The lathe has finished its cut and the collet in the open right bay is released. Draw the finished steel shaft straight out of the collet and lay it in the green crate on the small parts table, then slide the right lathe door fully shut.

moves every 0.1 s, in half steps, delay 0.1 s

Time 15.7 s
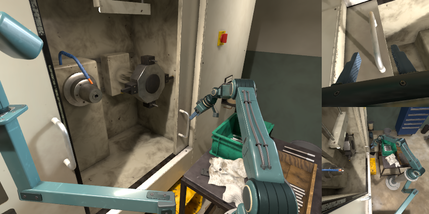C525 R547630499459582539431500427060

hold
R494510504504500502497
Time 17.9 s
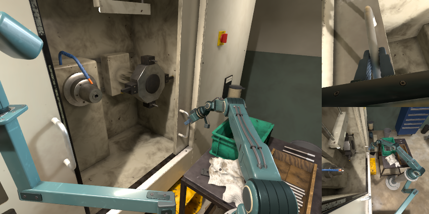C525 R538647508451574546431500427016

R471500467500498500500
R452500444500494500500
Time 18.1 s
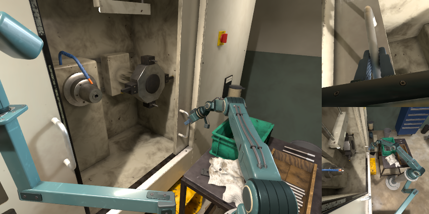C525 R538647508452574547431500428016

R429500420498492500506
R417500405498492500500
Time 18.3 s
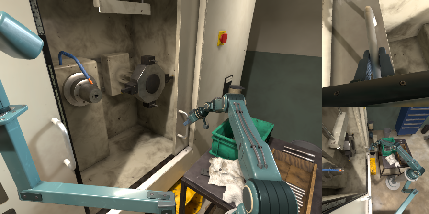C525 R535647505452574547430501428016

R408500397498492500500
R406500397498492500500
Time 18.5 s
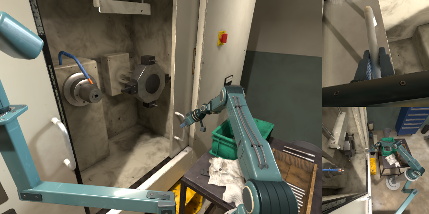C525 R528647497451574547431501427016

R408502399498492500500
R408502399498492500500
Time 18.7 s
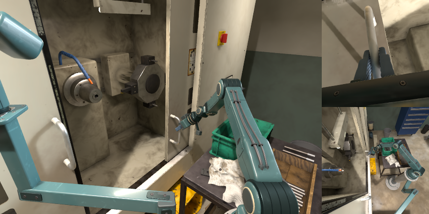C525 R522647490451574546432501427016

R408502399498492500500
R406502397496492500500
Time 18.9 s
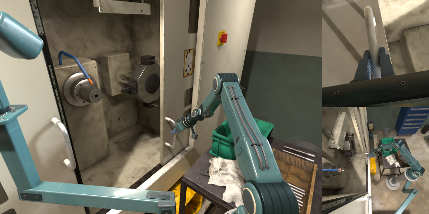C525 R514647481450574546433501426016

R406502397498490500500
R406502397498490500500
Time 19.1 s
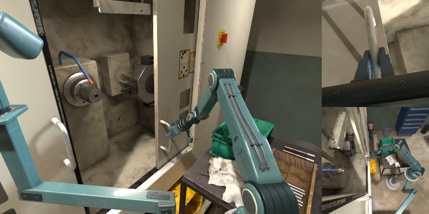C525 R505647470449574544434500425016

R406502397498490500500
R406502397
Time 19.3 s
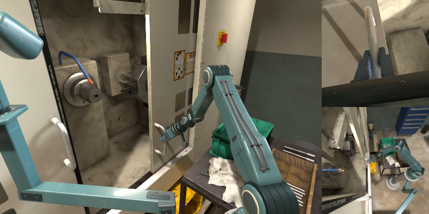C525 R497647462448574543436501423016

R406502397498492500500
R406502397498492500500
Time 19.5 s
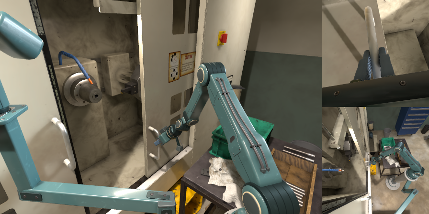C525 R491647455448574543437501422016

R406502397498492500500
R406502397498492500500
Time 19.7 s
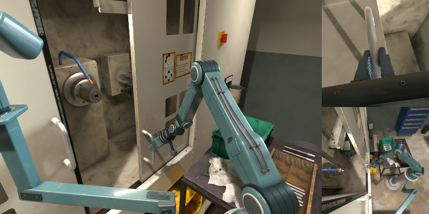C525 R481647444447574542438501421016

R406502397498492500500
R406502397498492500500
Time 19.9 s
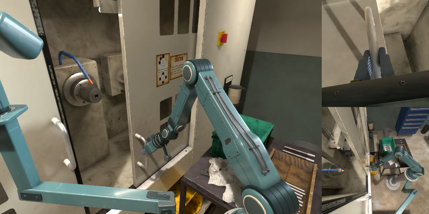C525 R474647435447574541439501420016

R406502399498492500500
R406502399498490500500
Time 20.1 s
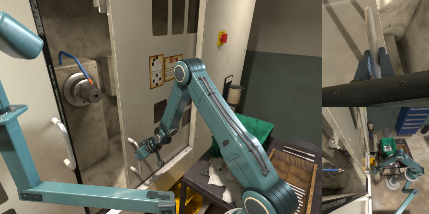C525 R466647426446574540441501419016

R406502399
R406502399500492500500
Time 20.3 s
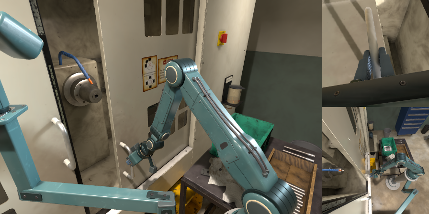C525 R458647417446574539442500418016

R409502401500492500500
R413502405498492502500
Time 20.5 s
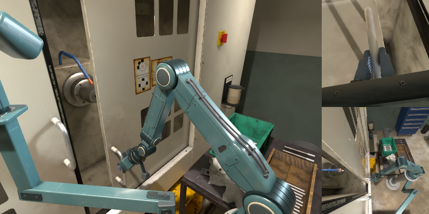C525 R452647410445574538443501418016

R423502419498492502500
R438502434
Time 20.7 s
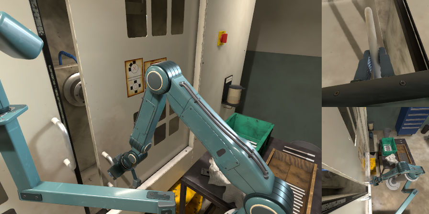C525 R442647399444574537445500417016

R454502454
R469502467
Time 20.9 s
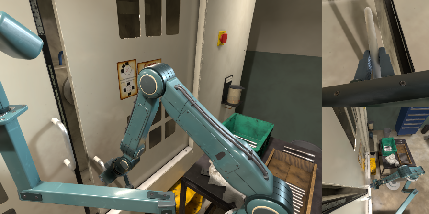C525 R437647393443574536446500416016

R477502477500496500500
R479502481
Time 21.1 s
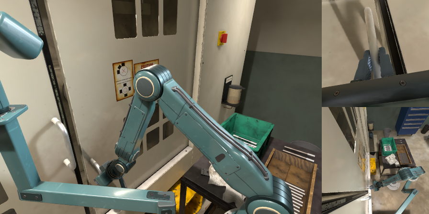C525 R434647390443574536446500416016

R481502481
R481502483
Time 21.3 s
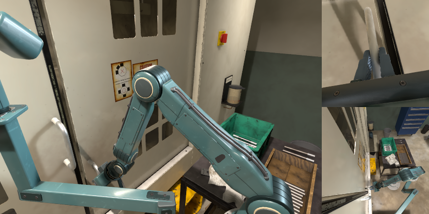C525 R433647389443574536447500415016

hold
hold
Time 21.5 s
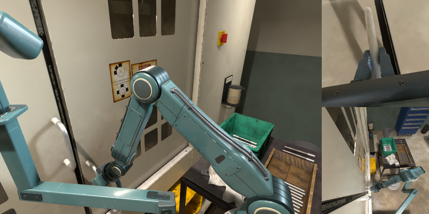C525 R432647387443574536447500415016

R500500500500500500500
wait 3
R500500500500500500524
hold
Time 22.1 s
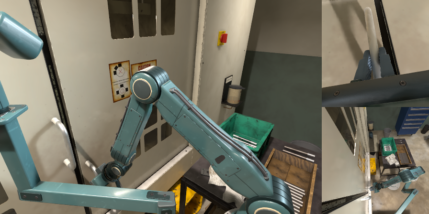C525 R432647387443574536447500415016

hold
hold
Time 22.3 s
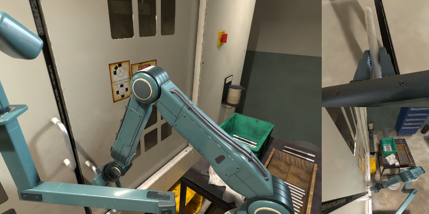C525 R432647387443574536447500415017

R500500500500500500530
R504494494498498498500
